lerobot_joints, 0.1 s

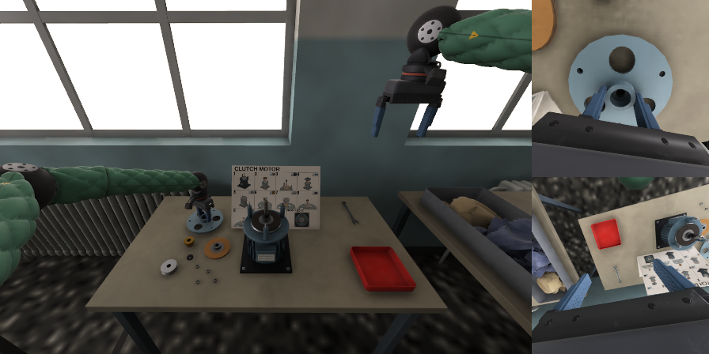R joints 133 60 -111 111 -65 98 -131, 664 -344 541, 0 0 -100, 0 100 0, 110. L joints 90 38 -116 78 96 -64 6, 903 300 31, 0 0 -100, 54 84 -1, 47. Torso joints 682. Base. Head 0 30. Camera 156 -1 705, 86 0 -51, 0 -100 0
{"right_j1.pos": 132.9, "right_j2.pos": 59.8, "right_j3.pos": -110.9, "right_j4.pos": 110.9, "right_j5.pos": -65.1, "right_j6.pos": 98.2, "right_j7.pos": -131.0, "right_grip.pos": 100, "left_j1.pos": 90.3, "left_j2.pos": 38.5, "left_j3.pos": -116.0, "left_j4.pos": 78.1, "left_j5.pos": 95.9, "left_j6.pos": -64.3, "left_j7.pos": 5.7, "left_grip.pos": 43, "t1.pos": 682.3, "forward.pos": 0.0, "left.pos": 0.0, "turn_left.pos": 0.0, "pan.pos": 0.0, "tilt.pos": 30.1}

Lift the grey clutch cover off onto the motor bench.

{"right_j1.pos": 132.8, "right_j2.pos": 59.9, "right_j3.pos": -110.9, "right_j4.pos": 111.0, "right_j5.pos": -65.2, "right_j6.pos": 98.1, "right_j7.pos": -131.0, "right_grip.pos": 100, "left_j1.pos": 89.6, "left_j2.pos": 38.3, "left_j3.pos": -116.1, "left_j4.pos": 77.8, "left_j5.pos": 95.5, "left_j6.pos": -63.7, "left_j7.pos": 5.7, "left_grip.pos": 34, "t1.pos": 683.6, "forward.pos": 0.0, "left.pos": 0.0, "turn_left.pos": 0.0, "pan.pos": -0.1, "tilt.pos": 30.2}
